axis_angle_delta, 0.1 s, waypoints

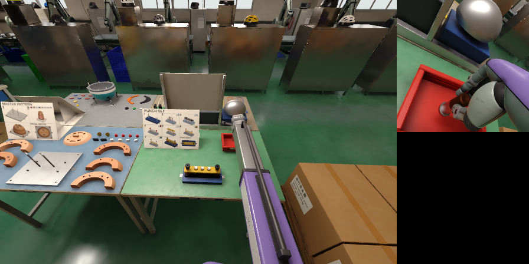R 925 78 137, 0 0 -100, 98 -17 0, 14, tips 15 34 121, 21 62 123, 4 62 123, -12 56 120, -27 58 108. Base. Camera 41 186 894, 74 13 -66, 17 -98 0

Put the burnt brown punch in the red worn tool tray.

position: -0.1 0.0 -4.8; rotation: -0.53 -0.63 -0.57 0.1; gripper: 0.0; thumb: 0.3 1.9 -0.9; index: -0.1 -1.3 -0.4; middle: 0.0 -0.8 -0.3; ring: 0.0 0.0 0.0; little: 0.0 0.1 0.0
base: 0.0 0.0 0.0
